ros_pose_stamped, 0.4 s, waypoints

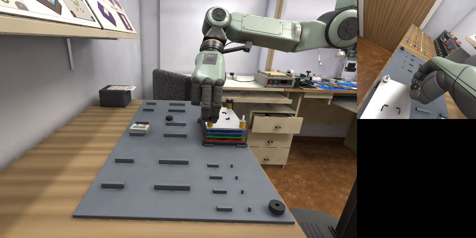R 561 184 99, 1 0 -100, 9 100 0, 18, tips 19 37 149, 31 74 150, 8 73 150, -14 48 79. Base. Camera 570 716 281, 14 -92 -36, -99 -16 3
pose: {position: {x: 0.5607, y: 0.1837, z: 0.0988}, orientation: {x: 0.044, y: 0.999, z: -0.001, w: 0.004}}
gripper: {position: 0.0178}
thumb: {thumb_x: 0.0194, thumb_y: 0.0366, thumb_z: 0.1488}
index: {index_x: 0.0308, index_y: 0.0735, index_z: 0.1500}
middle: {middle_x: 0.0084, middle_y: 0.0734, middle_z: 0.1501}
ring: {ring_x: -0.0135, ring_y: 0.0483, ring_z: 0.0794}
base: {forward: 0.0000, left: 0.0000, turn_left: 0.000}

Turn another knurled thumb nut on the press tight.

pose: {position: {x: 0.5596, y: 0.1837, z: 0.0981}, orientation: {x: 0.046, y: 0.999, z: 0.000, w: 0.004}}
gripper: {position: 0.0000}
thumb: {thumb_x: 0.0238, thumb_y: 0.0735, thumb_z: 0.1340}
index: {index_x: 0.0278, index_y: 0.0565, index_z: 0.1435}
middle: {middle_x: 0.0071, middle_y: 0.0570, middle_z: 0.1421}
ring: {ring_x: -0.0135, ring_y: 0.0483, ring_z: 0.0743}
